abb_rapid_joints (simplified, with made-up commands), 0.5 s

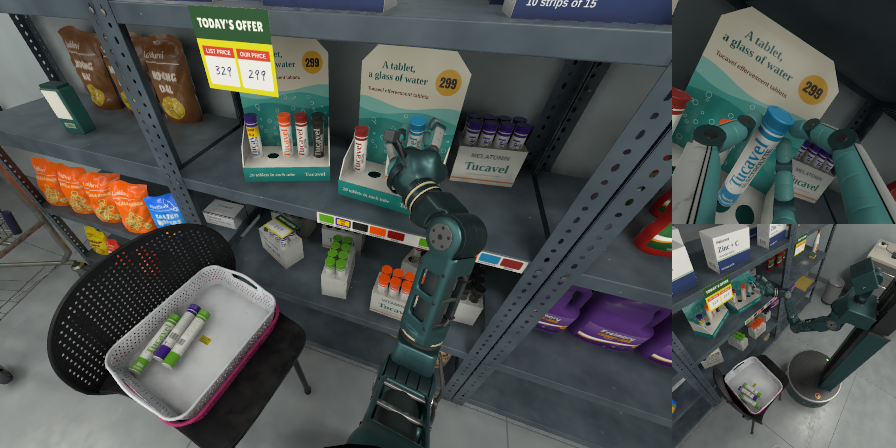R joints 17 36 119 55 -67 60, 671 -69 596, 97 -13 21, -14 -99 5, 25, tips 0 -35 157, 13 8 153, -10 6 152. Torso joints 310. Base. Head 9 43. Camera 112 13 851, 73 12 -68, 16 -99 0
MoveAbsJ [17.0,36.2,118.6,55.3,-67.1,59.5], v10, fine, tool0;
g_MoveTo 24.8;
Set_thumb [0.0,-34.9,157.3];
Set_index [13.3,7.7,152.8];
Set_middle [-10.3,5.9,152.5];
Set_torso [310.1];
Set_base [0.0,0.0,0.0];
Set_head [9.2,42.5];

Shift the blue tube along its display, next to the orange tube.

MoveAbsJ [17.2,35.3,116.9,58.2,-66.4,56.2], v30, fine, tool0;
g_MoveTo 10.4;
Set_thumb [0.0,-27.5,156.0];
Set_index [8.6,5.4,150.6];
Set_middle [-6.8,4.1,151.3];
